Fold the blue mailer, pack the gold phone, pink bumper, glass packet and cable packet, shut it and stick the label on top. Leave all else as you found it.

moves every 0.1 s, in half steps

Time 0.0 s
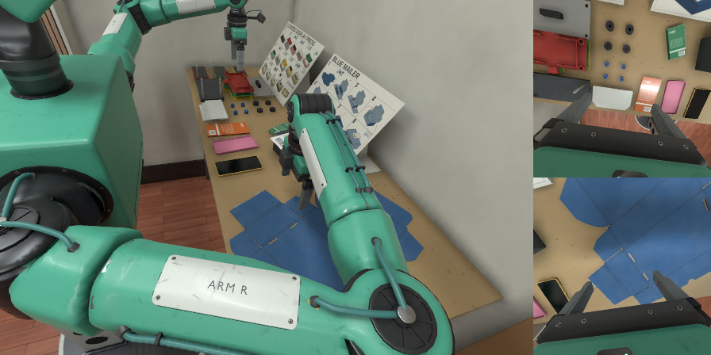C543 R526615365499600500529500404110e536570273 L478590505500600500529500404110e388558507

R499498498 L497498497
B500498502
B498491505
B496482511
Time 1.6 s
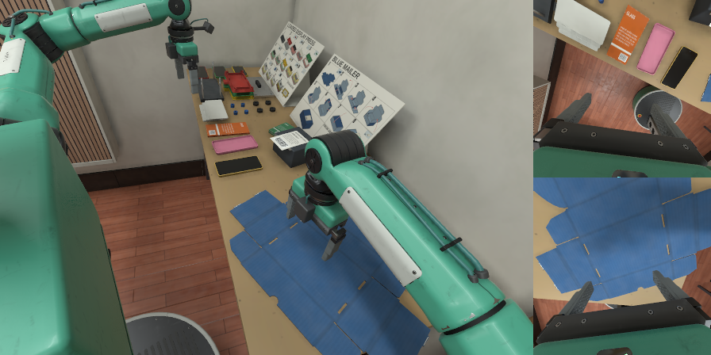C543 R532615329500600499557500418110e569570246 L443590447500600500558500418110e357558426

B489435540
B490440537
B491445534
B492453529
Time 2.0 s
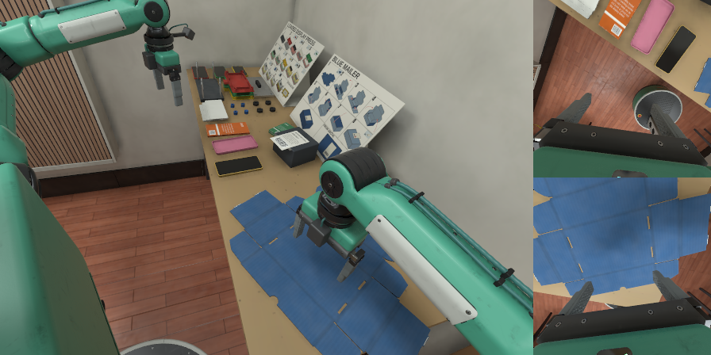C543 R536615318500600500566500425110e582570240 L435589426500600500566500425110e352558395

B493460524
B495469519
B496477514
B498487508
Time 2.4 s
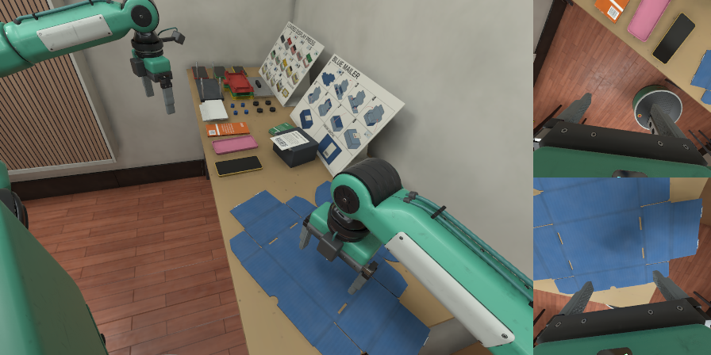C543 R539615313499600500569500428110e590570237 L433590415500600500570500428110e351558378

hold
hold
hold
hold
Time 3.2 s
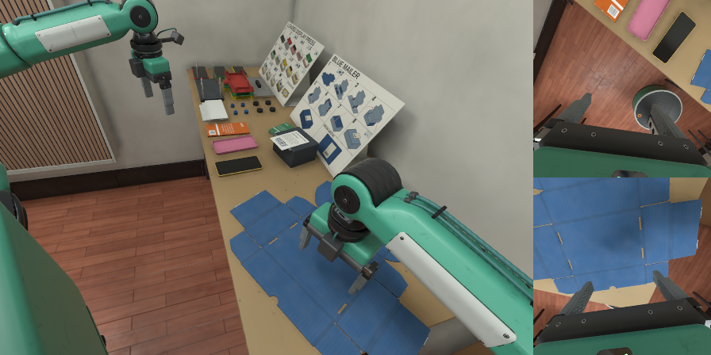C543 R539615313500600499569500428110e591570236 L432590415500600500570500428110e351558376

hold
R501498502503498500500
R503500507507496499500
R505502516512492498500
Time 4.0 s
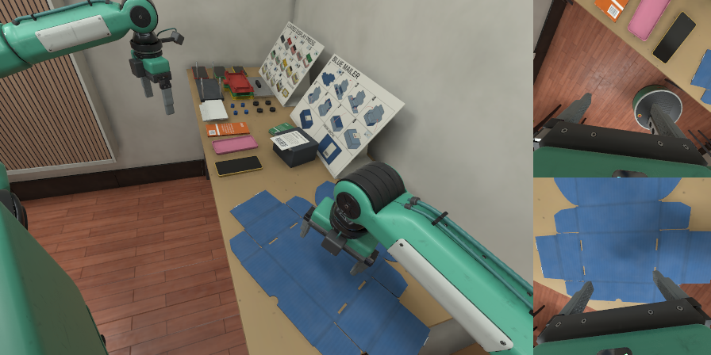C543 R542616323501598519581510442110e591571235 L432590415500600500570500428110e351558376

R518492563540466486500e504512489
R520484569543460480500e504514489
R521476573547454475500e504510486
R521466573550450467500
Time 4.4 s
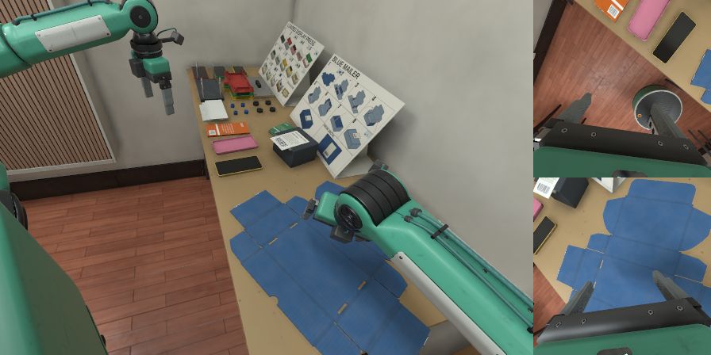C543 R546613338505587549596511472110e592573233 L432590415500600500570500428110e351558376

R518456573552446460500
R515442573556442452500
R509434565559440442500
R500426557561440432500
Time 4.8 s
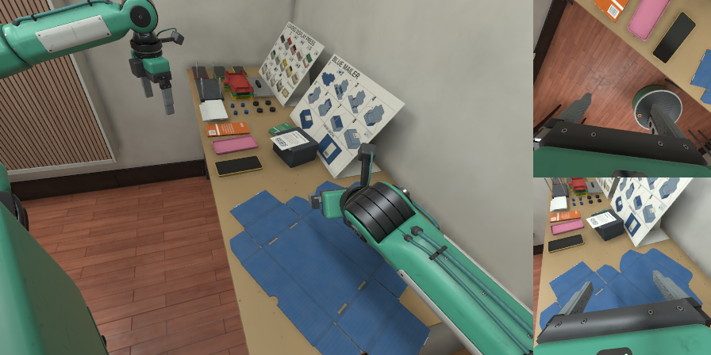C543 R548601353504559581597477512110e593576229 L432590415500600500570500428110e351558376

R488418546561438422500
R476414530563438413500
R464410513566438403500e504516476
R452414495566440397500e504516476
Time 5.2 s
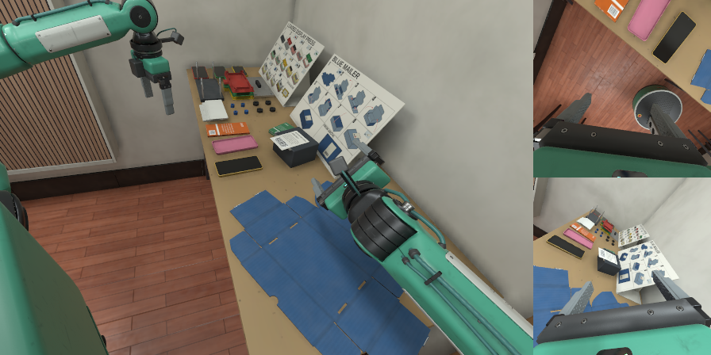C543 R543584359488520597552418523110e594578225 L432590415500600500570500428110e351558376

R441418478567442392500e504510476
R432428460570444389500e504502476 Le503498503
R430438446571446388500
R429460431570448386500
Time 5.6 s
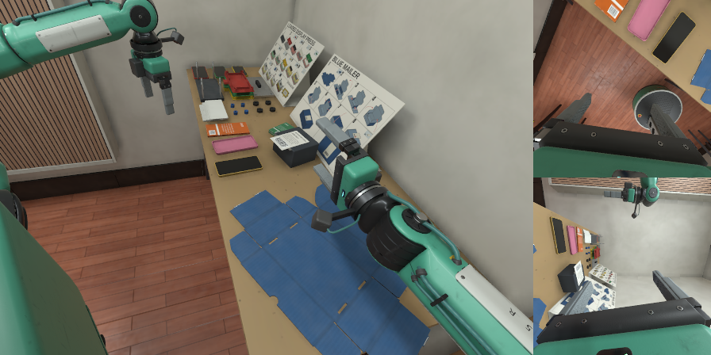C543 R529571351454495589473405481110e595577219 L432590415500600500570500428110e351558376

R435480424569448388500
R445498416567448389500e504484473
R461518413561448391500
R476538414557446392500
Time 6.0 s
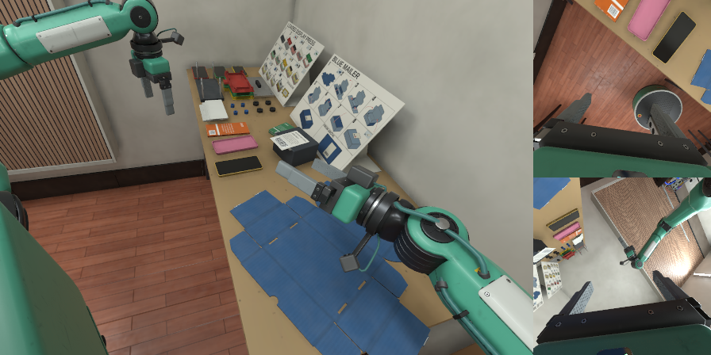C543 R519572334425509565436467430110e595574213 L432590415500600500570500428110e351559376

R497554414552444396500
R518566418545444399500
R539572422537446403500
R558570425528446408500
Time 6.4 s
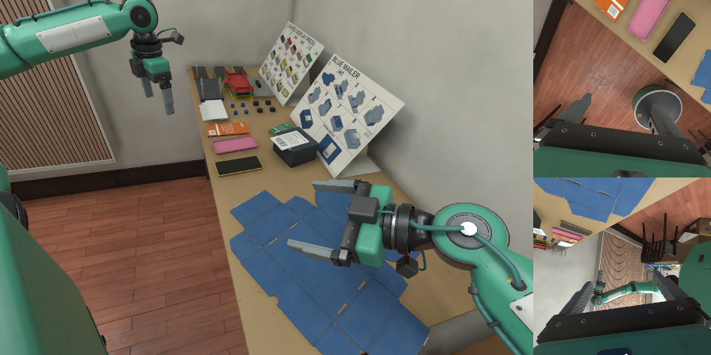C543 R524586318423548542469530410110e595569208 L432590415500600500570500428110e352559376

R574566427520446414500
R588558431514450419500
R598548436508454424500
R600536439500458430500e499486483
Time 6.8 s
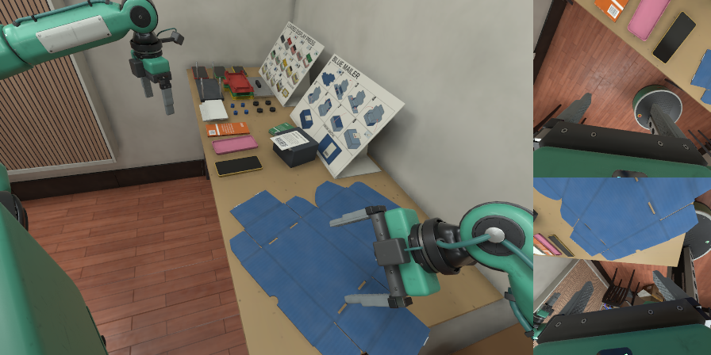C543 R542598305448582525522542412110e595564202 L432590415500600500570500428110e352559376

R599526441495460437500
R595516443491466445500
R591506447489470452500
R579498451489476458500e498492491
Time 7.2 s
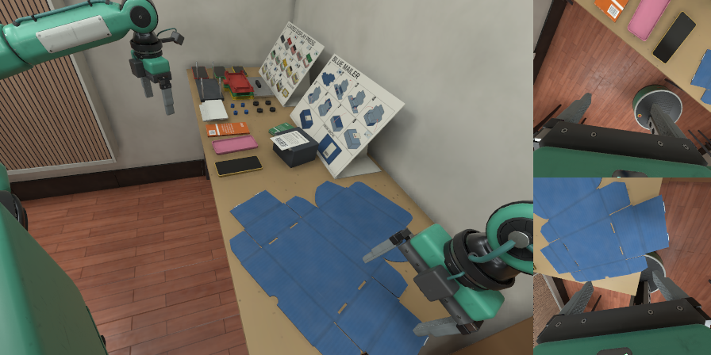C543 R561601294477597511555522420110e594561198 L432590415500600500570500428110e351559376

R570496456488480463500e498494494
R558492463489484470500e497492497
R547490469488486476500e499492496
R535490474490490482500e500498497
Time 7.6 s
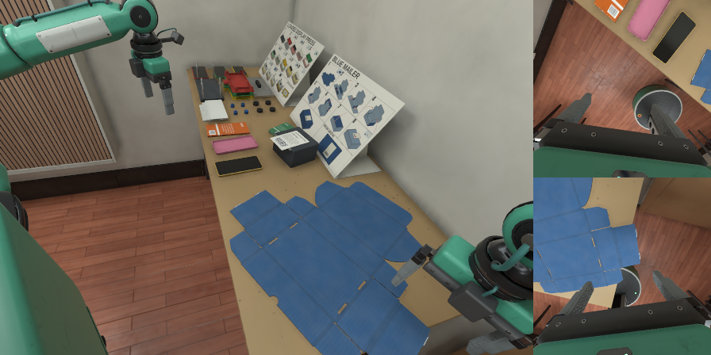C543 R573600287496600502567504426110e594560196 L432590415500600500570500428110e352559376

R523494481494494489500
R512498490498498494500
R503498495
R500498497
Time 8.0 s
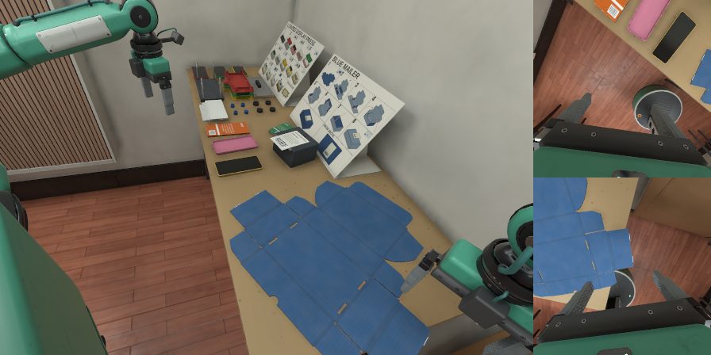C543 R575599286500600500568500427110e594560196 L432590415500600500570500428110e351559376

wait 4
R499498496
hold
R499498496
hold
hold
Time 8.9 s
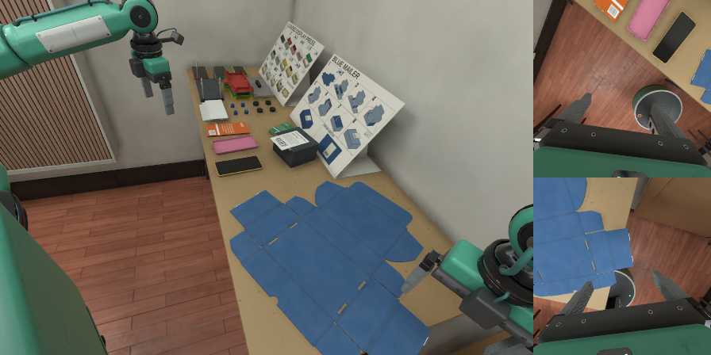C543 R575599285500600500568500427110e594560195 L432590415500600500570500428110e351559376

R500500500500500500480 L507500492500504500500
R501502504 L516504485500508500500
R503508510 L533508474500514497500
R505512516 L547514462499522496500
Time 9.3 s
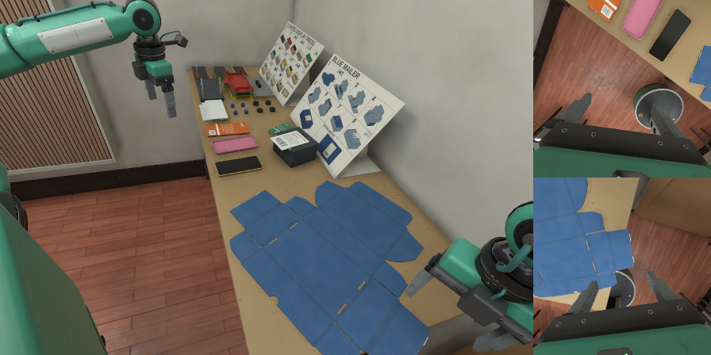C543 R575600287500600500568500427090e594560197 L436591413500600500566499425110e353558377

R508514522 L566520449501530494500
R509518526501500502500 L579526439501536494500e538484521
R508522532 L585528433501540494500
R511524535503500500500 L587530432499542493500
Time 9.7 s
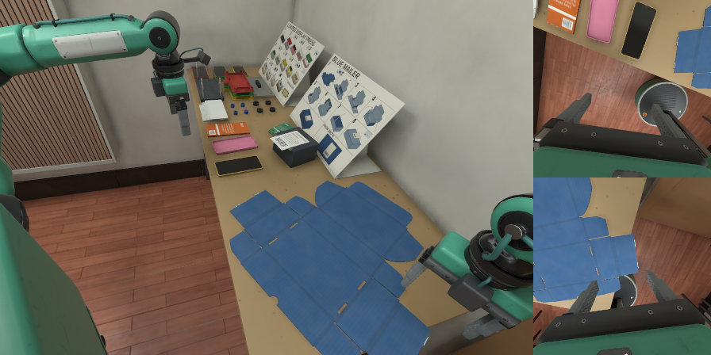C543 R577604293499600500568501427090e595562202 L451596402504600500545498411110e360554381

R509522536503500500500 L588528434499540493500
R511522535 L587528432499540493500e565466522
R509524536504500502500 L587528432499540493500e572466522
R511524535 L585528433499540493500e576470521
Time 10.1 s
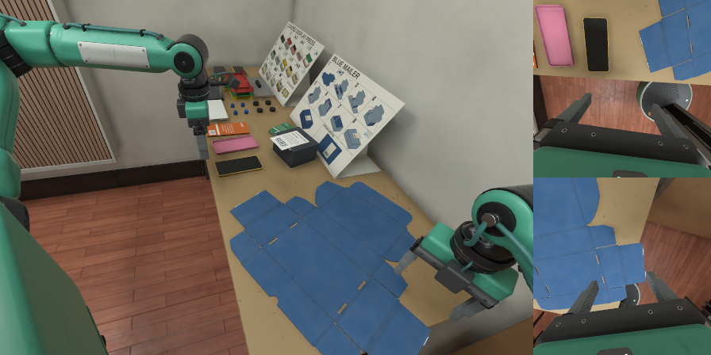C543 R579609301498600502568503427090e595564208 L469603388507600498517497402110e373548385

R511524535 L587528432499540493500e584476522
R509526536501500502500 L587528432498542491500e590480519
R508530532 L586528435498540491500e594484517
R508532529503500500500 L586528435499540493500e597488514
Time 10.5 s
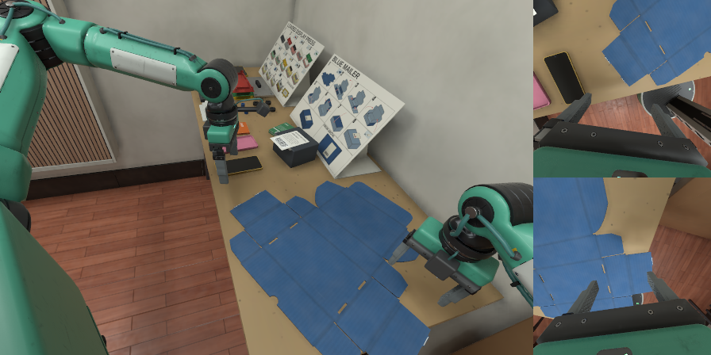C543 R581615308497600502568504427090e595566215 L488609375511599494488496401110e390543389

R507532528503500500500 L588530434499540493500e603494512
R507536525 L588532434499540493500e603502509
R506536523 L585536436499540493500e602508505
R505538522503500500500 L582542439499538493500e604514501
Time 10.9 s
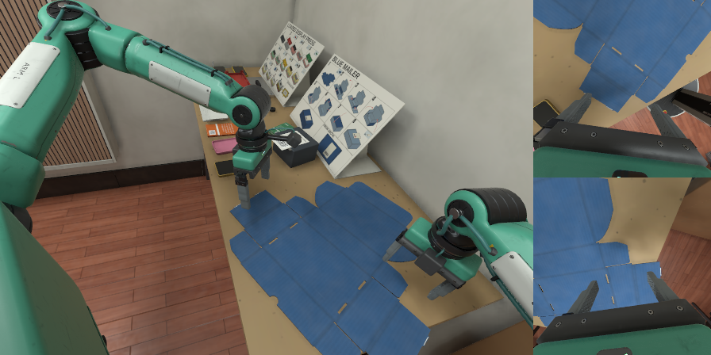C543 R583623314496600503568505427090e594570220 L506616362512599491460496408110e411542391

R504538520 L580550440499538493500e602522499
R504536517 L579554441501536492500e601530495
R503532513 L575556444499534493500e596534491
R503524510 L571552448499532493500e592538487
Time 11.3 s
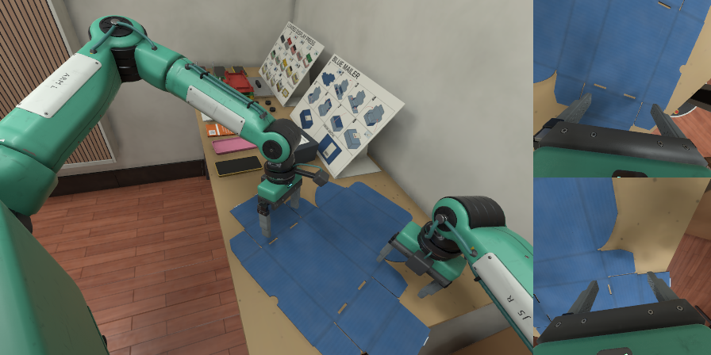C543 R584631318496600504568506427090e594574223 L522627350513598487437498422110e432547389

R502516509 L556538457499526493500e568530489
R499512506 L536526471501518494500
L518510488
hold
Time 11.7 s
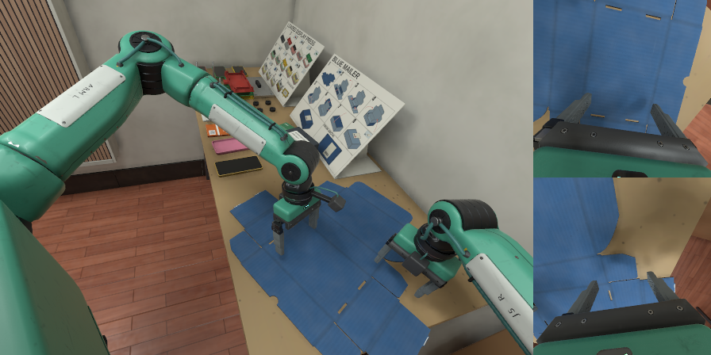C543 R585634320496600504568506427090e594575224 L531634343514598485427500431110e442552387

L499498498500500500500
L497498500
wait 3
R497498500 L497498500
L497496500
R497496500
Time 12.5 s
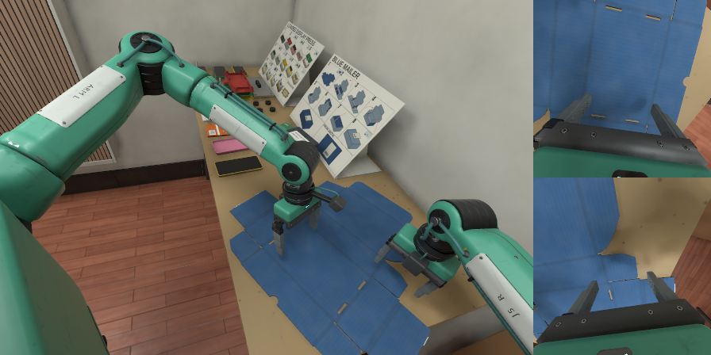C543 R585634320496600505568506427090e594575224 L531634344514598485427500431110e442552387

hold
hold
hold
R497516500501500502500 L500514503
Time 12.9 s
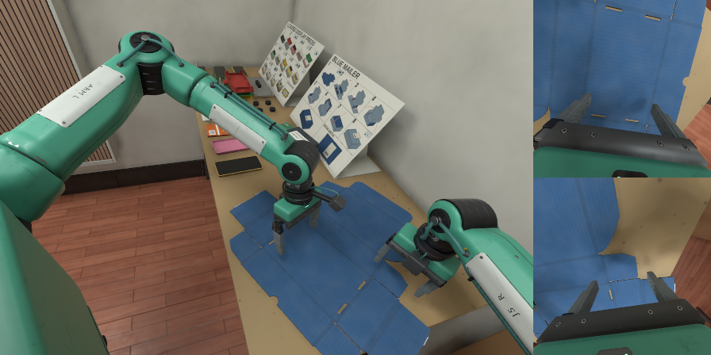C543 R585633320496600505568506427090e594575224 L531633344514598485427500431110e442552387

R496532501 L502528506
R496538501 L502532506499502498500
R494528502500498500500 L501528504
R493524501 L498524501
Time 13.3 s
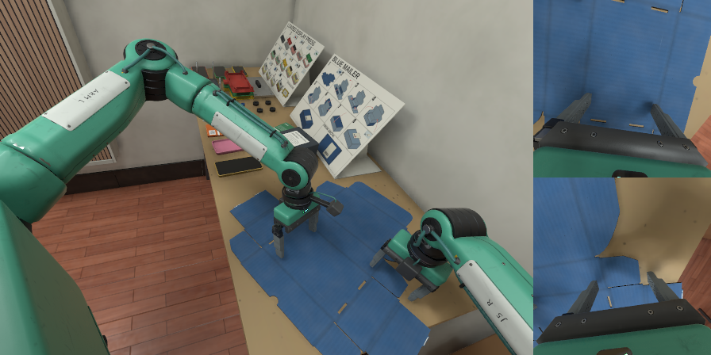C543 R584640320495600505568507427090e594578225 L532639345514598484426500432110e443556388

R493520503 L499524498
R488512510 L499524498
R483504517 L497532497e512514498
R487502516
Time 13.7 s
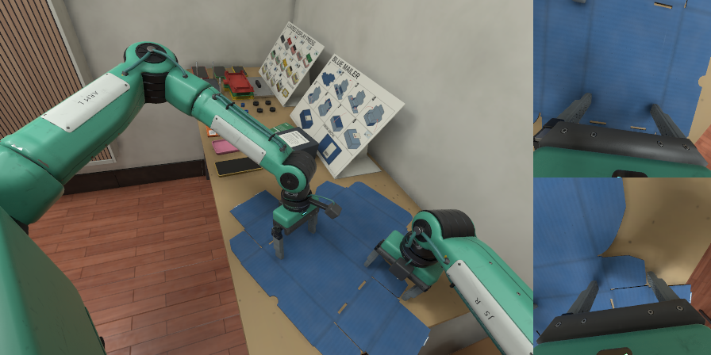C543 R582642322495600505569507428091e593580227 L532641345515598485427501432110e444557388

R492498509 L497534497
R493488508
R492476509
R487462513
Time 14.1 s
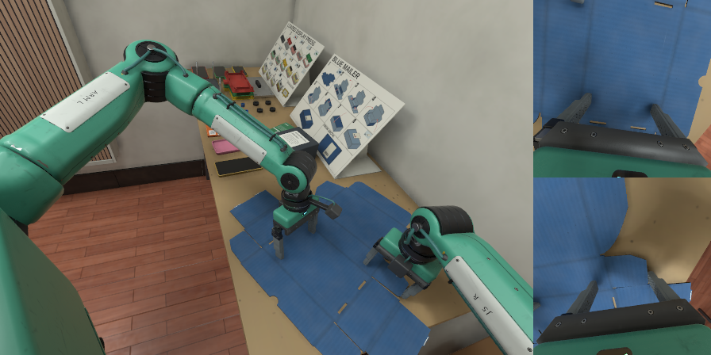C543 R582641322496600504568506427092e593579228 L532641345515598485427501432110e444556388

R482454519
R473450530
R460452540e491474536 Le510520500
R449462552503500503507
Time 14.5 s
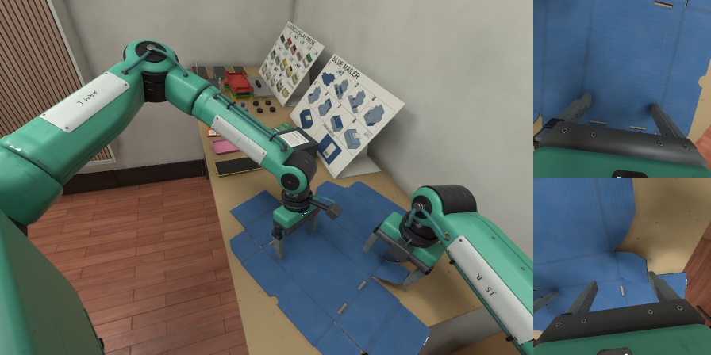C543 R578630326497600503568504427093e592573233 L532641345515598485427501432110e444556388

R444482558
R443504559
R446526557
R451546550506498508510
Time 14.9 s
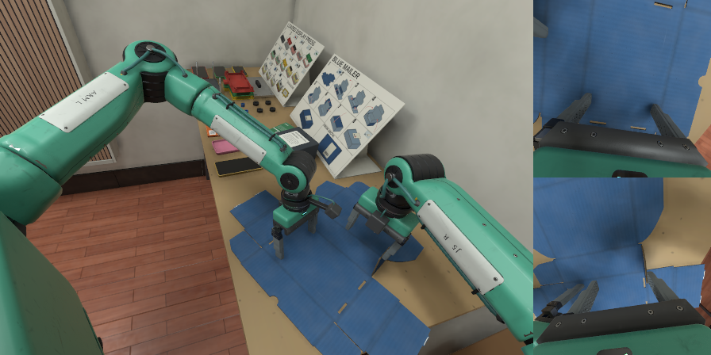C543 R567626337498600503569504427089e587571245 L532641345515598485427501432110e444556388

R460560540505500506500
R475572526504500505492
R486568511
R486522489
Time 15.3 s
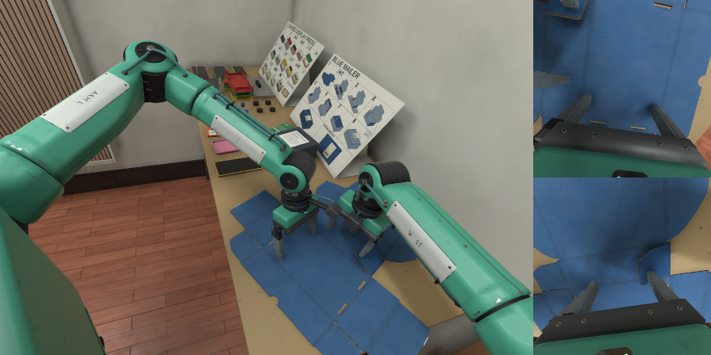C543 R561637344496600504569506428090e584577252 L532641345515598485427501432110e444556388

R484494459
R485484425
R483486403
R481496391
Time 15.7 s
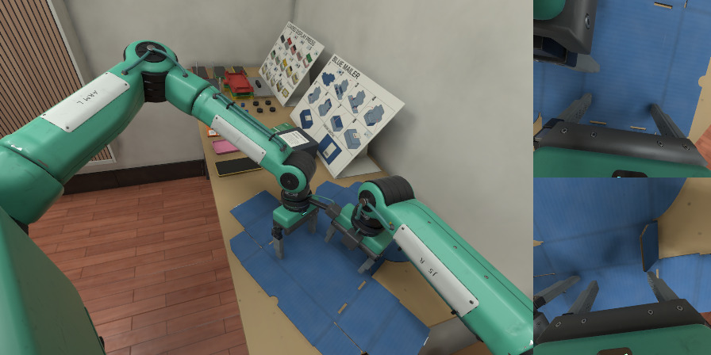C543 R557635330496600505569507428090e590576239 L532641345515598485427501432110e444556388

R480504390
R480510390e522498410
R479510388
R479510388
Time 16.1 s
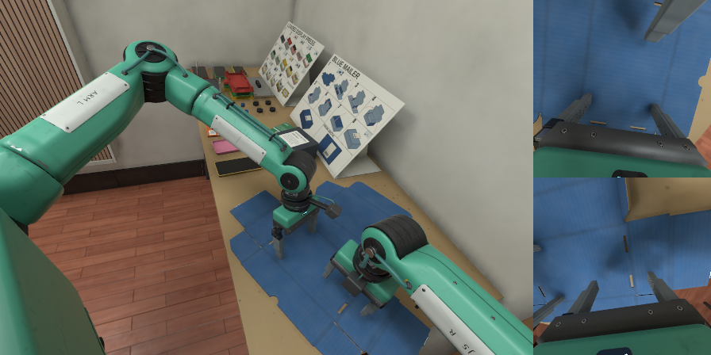C543 R553637307495600506569507428090e594576220 L532641345515598485427501432110e444556388

R480510393
R482514411
R485518437
R490524469
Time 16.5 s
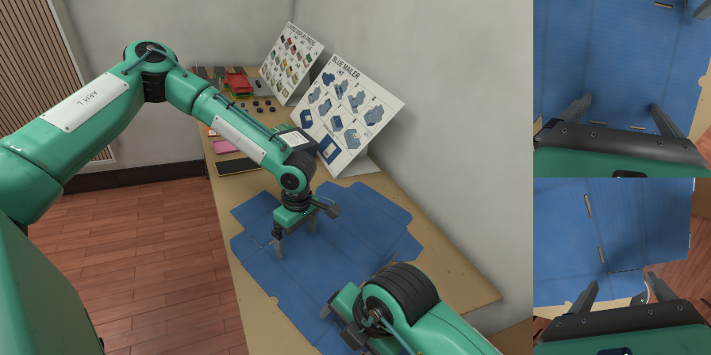C543 R549639288495600506569507428090e596578204 L532641345515598485427501432110e444556388

R492526493
R490516513
R485506520
R487498516
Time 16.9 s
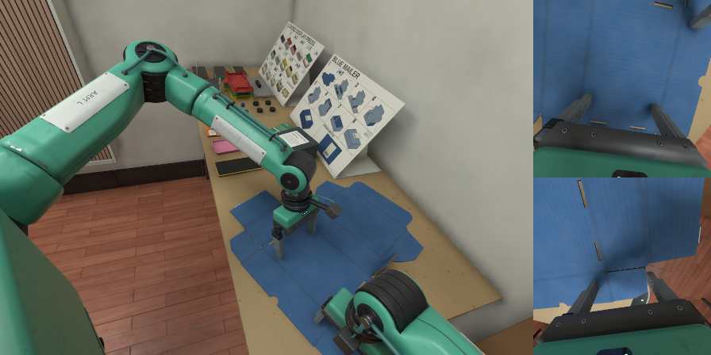C543 R547643289495600505569507428091e595580207 L532641345515598485427501432110e444556388

R493492508
R492484506
R491474508e501484504
R489464512e500478510
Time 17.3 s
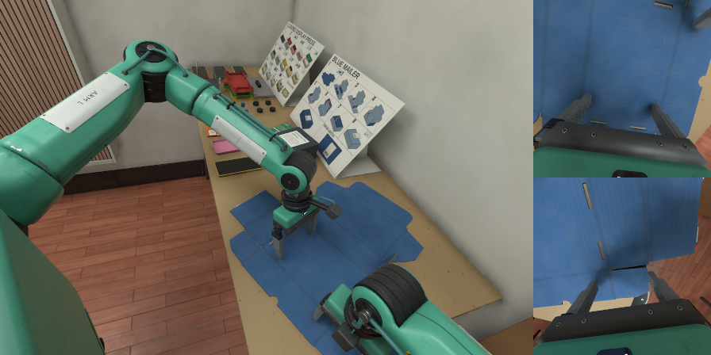C543 R546640289496600504569506427092e595578208 L532641345515598485426501432110e444556388

R484458518e501476517
R474454529
R463454537
R452464549
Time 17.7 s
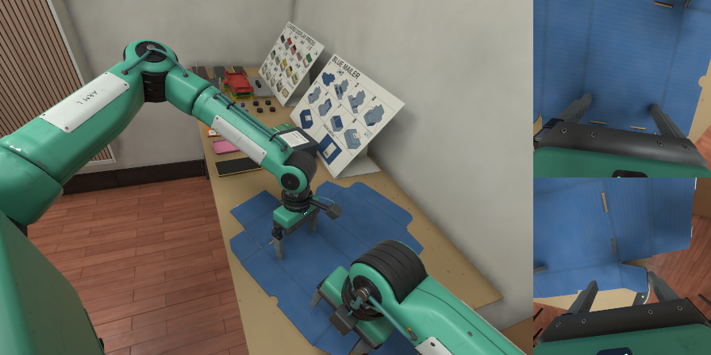C543 R543630293496600504569505427091e595572214 L532641345515598485426501432110e444556388

R449480554
R450494553
R452508552
R455524549
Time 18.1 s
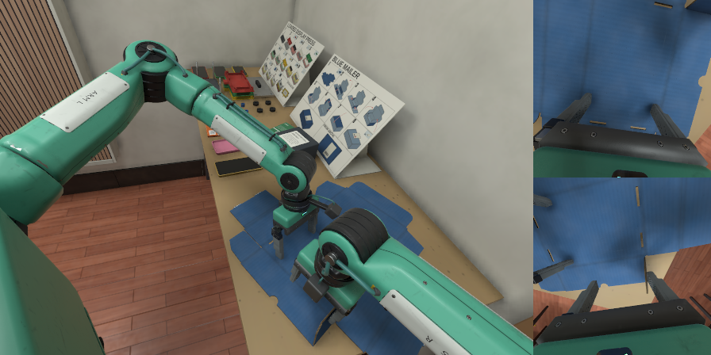C543 R532629304496600504569506428090e593572230 L532641345515598485426501432110e444556388

R460538543
R471544531
R485542523e490518529
R514520517
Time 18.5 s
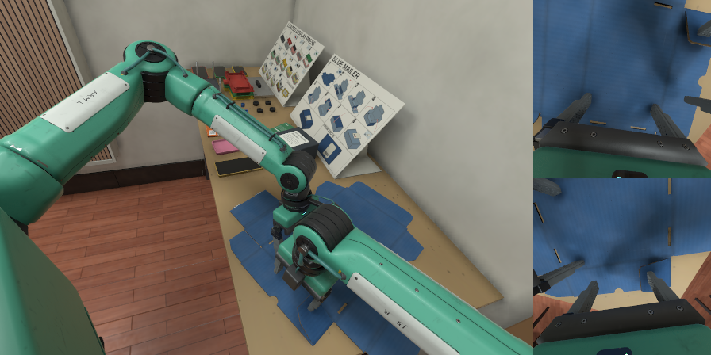C543 R526637311495600504569506428090e590576239 L532641345515598485426501432110e444556388

R544496513
R578484501
R599484489501500502490
R608488471
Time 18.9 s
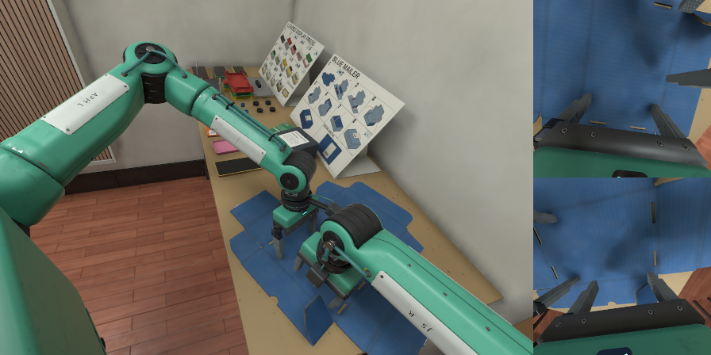C543 R540635312495600505569507428090e592575231 L532641345515598485426501432110e444557388

R603494452500500500483
R600498442e516496405
R600498439500500500492e510494407
R600500442e505496411
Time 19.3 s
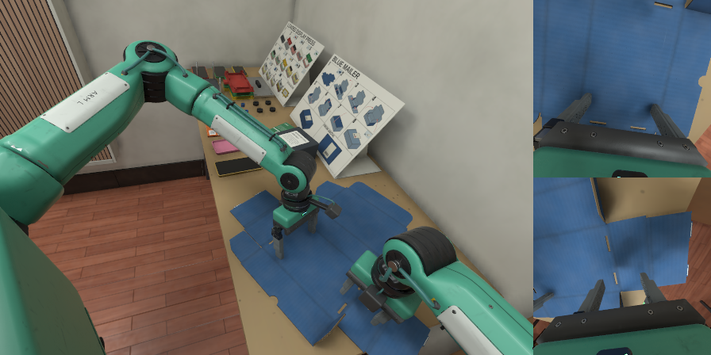C543 R561634301494600505569508428065e595574211 L532641345515598485426501432110e444556388

R597502442499500498495e500500418
R592508446e498504427
R582518452e496506438
R552530468
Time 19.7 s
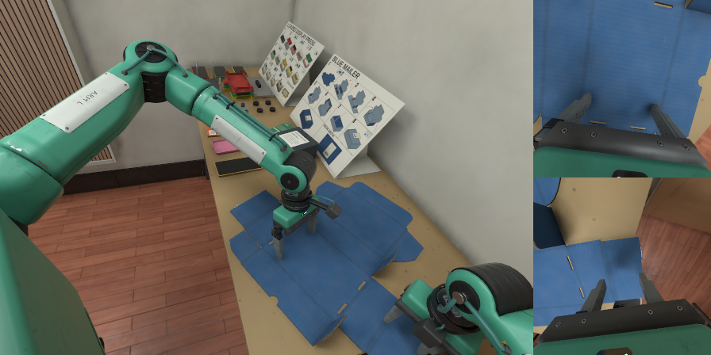C543 R580636290495600505569507428060e595575195 L532641345515598485426501432110e444556388

R523536487
R502538499
R497530503
R495518504
